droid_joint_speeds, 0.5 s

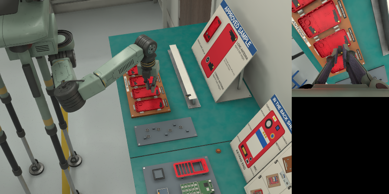R joints 89 101 -73 117 -70 95 -33, 597 -177 69, 5 8 -100, 90 -43 1, 13. Torso joints 549. Base. Camera 423 -1399 1203, 9 71 -70, 98 -17 -5

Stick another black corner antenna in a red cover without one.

[0.11, -0.02, 0.03, 0.31, -0.07, 0.09, -0.53, 0.93, 0.001, 0.000, 0.000, 0.000]
